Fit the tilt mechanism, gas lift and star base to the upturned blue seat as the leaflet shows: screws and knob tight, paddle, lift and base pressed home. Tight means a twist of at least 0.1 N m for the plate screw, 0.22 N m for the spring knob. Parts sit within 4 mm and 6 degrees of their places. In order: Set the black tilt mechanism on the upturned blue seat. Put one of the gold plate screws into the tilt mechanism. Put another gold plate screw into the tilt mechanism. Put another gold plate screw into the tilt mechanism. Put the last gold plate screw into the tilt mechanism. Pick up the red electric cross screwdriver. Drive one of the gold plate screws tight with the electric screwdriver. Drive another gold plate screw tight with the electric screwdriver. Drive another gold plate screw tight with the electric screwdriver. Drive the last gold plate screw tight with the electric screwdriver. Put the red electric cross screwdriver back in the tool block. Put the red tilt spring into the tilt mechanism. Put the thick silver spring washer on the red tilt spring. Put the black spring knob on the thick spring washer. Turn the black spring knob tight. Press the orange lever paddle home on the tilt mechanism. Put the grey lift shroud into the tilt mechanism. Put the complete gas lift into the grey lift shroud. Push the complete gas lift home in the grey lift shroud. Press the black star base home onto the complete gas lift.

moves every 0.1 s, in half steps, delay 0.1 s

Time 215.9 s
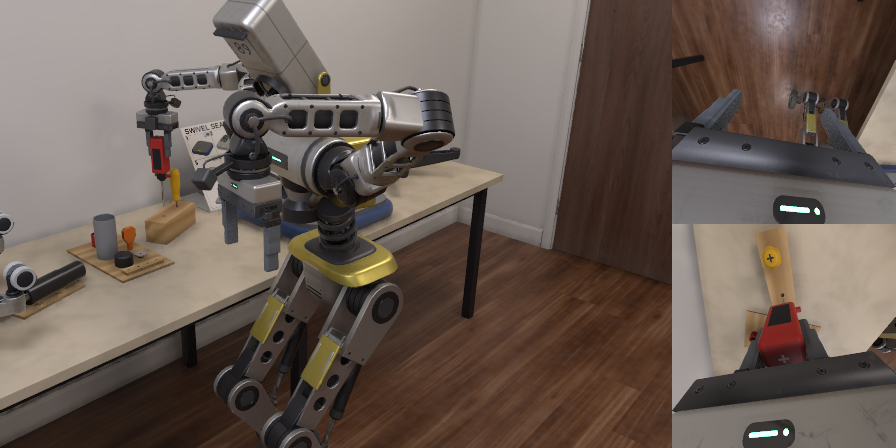C522 R369649748500600499597500475042e441587739 L465611495500600500441500580110e532563521

R499514502
R496524502
R495528503
R497526503
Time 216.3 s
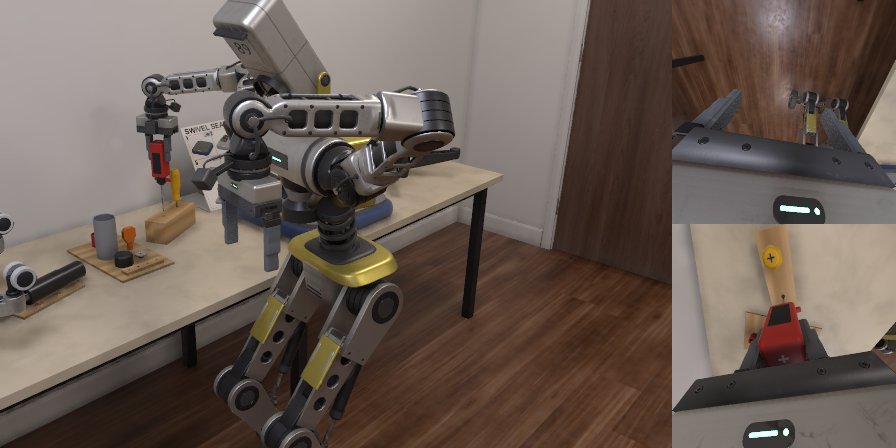C522 R368654749500600499597500475042e439588739 L465611495500600500441500580110e532563521

R500520500
R500516500
R500516500
R500520500
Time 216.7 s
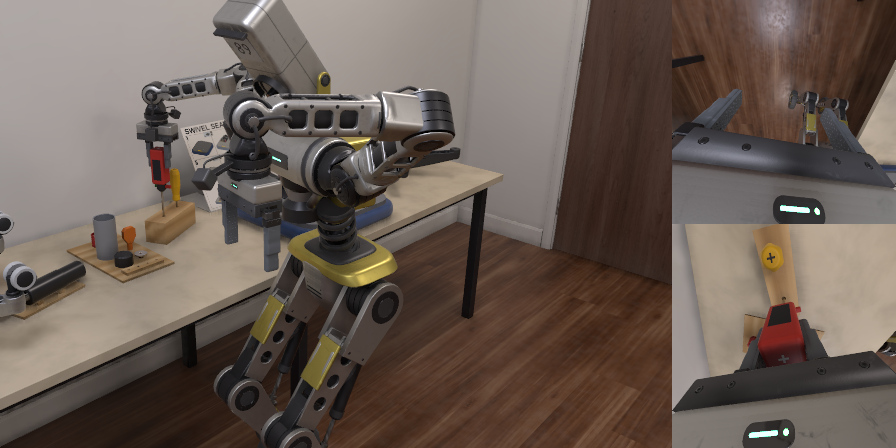C522 R368658749500600499597500475042e439589739 L465611495500600500441500580110e532563521

R500526500
R500534500e495514503
R500538500e495516503
R500538500
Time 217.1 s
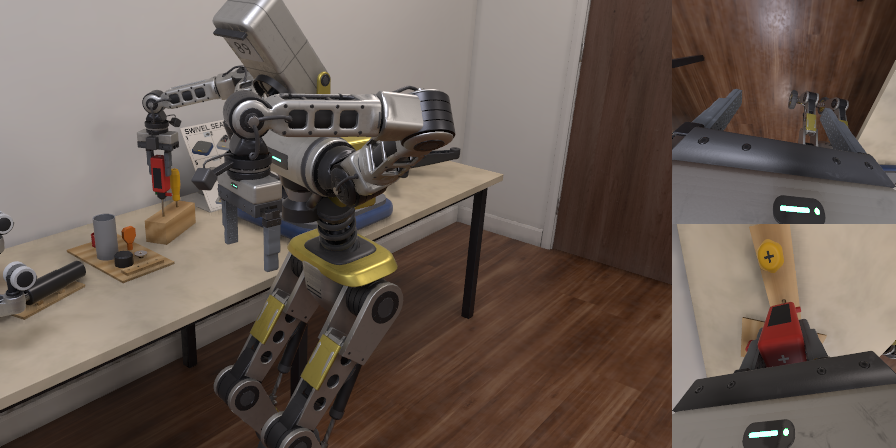C522 R368666749500600499597500475042e437592740 L465610495500600500441500580110e532562521

R501534498
R501524498
R500514500
hold
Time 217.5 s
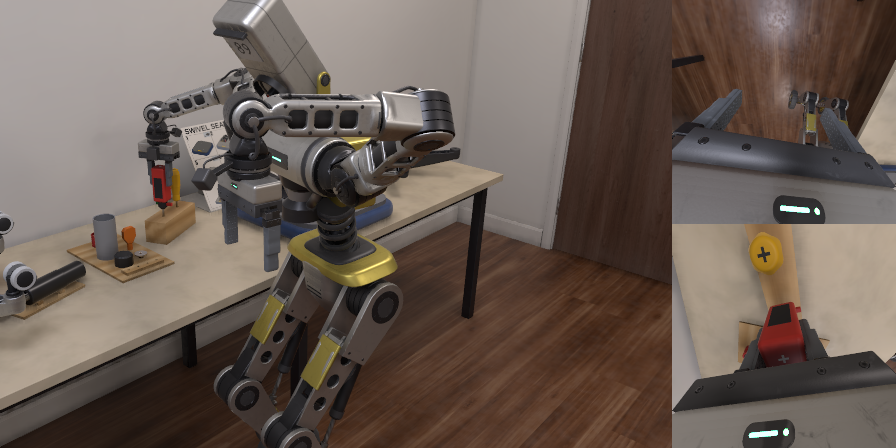C522 R368672749500600499597500475042e436593740 L465611495500600500441500580110e532562521

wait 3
R501500498
R503500500
hold
hold
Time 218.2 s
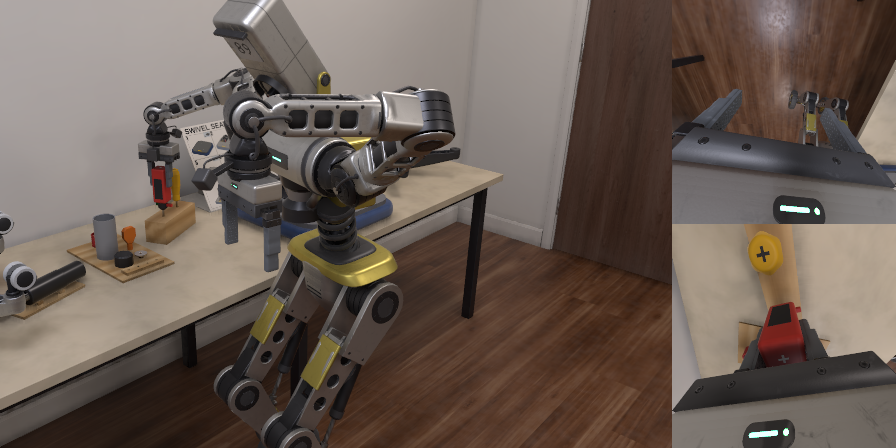C522 R369672749499600499597500475042e436593740 L465611495500600500441500580110e532562521

hold
R500502500501500498523
hold
hold
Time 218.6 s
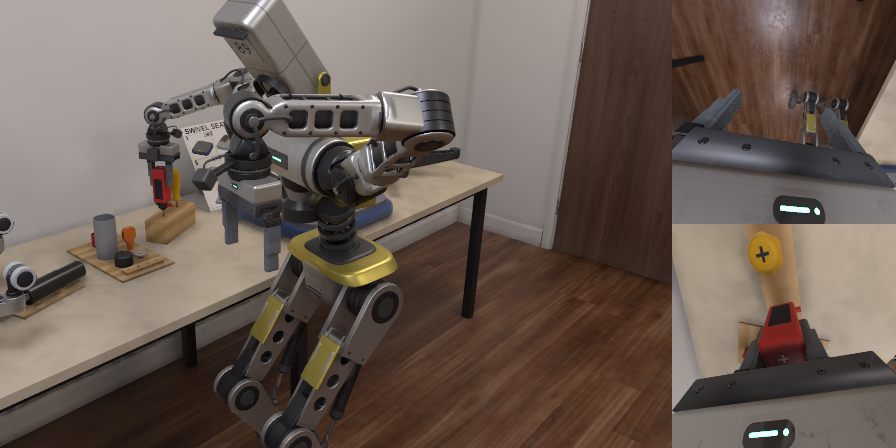C522 R369672749500600500597500475065e436593740 L465611495500600500441500580110e532562521

hold
R500496500
R500486500
R500472500
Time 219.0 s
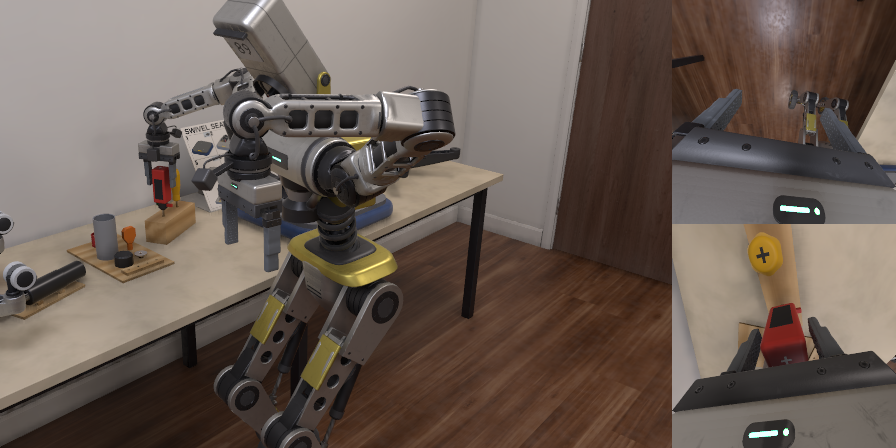C522 R369671749500600500597500475065e436593740 L465611495500600500441500580110e532562521

R500456500
R498446496e511492499
R498442490500496500500
R491444474500490500500
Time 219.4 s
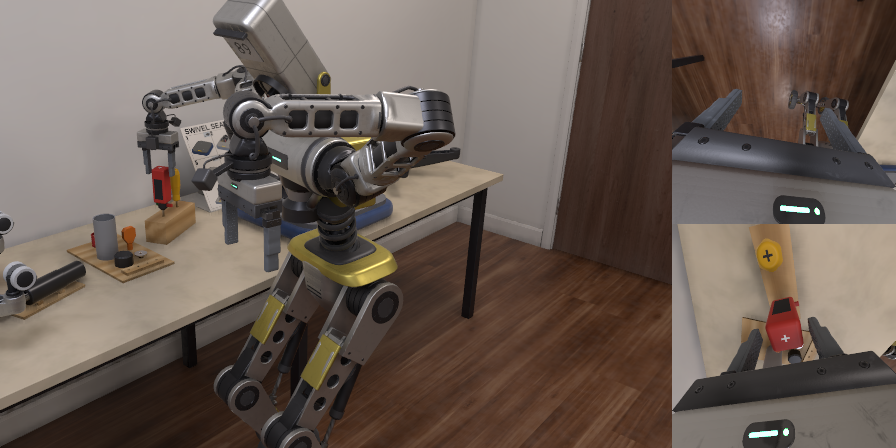C522 R368660748500600500597500476065e439590740 L465611495500600500441500580110e532562521

R484448452500484500500
R474458435500476500500
R468470427498470499500
R457494434498468499485e459514499
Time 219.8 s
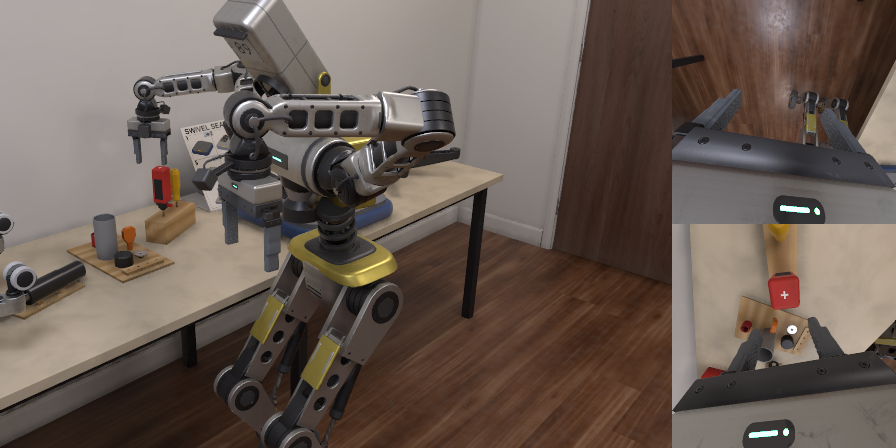C522 R363650735500600500600500493065e435588739 L465611495500600500441500580110e532562521

R450524451500468500500
R441552470500468500500
R435572486500468500500
R431580493500468500500
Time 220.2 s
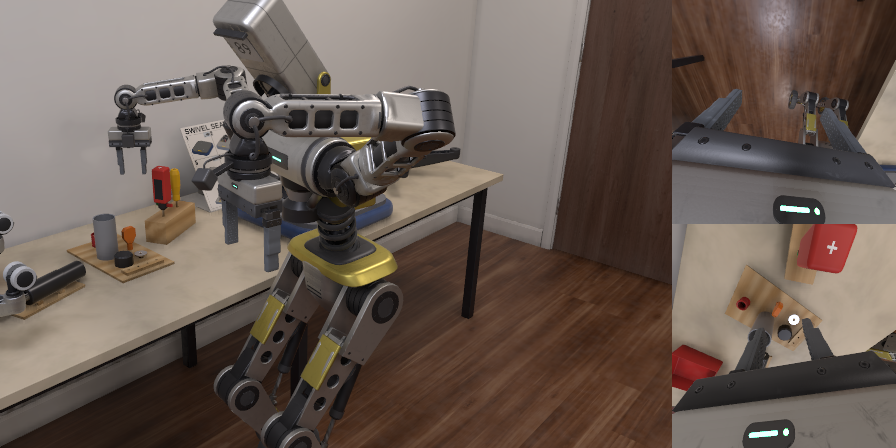C522 R351660727501600500598499518050e421593737 L465611495500600500441500580110e532562521

R431584493499468502500
R431584493500468503500
R430584495502468501500
R431582493502470501500
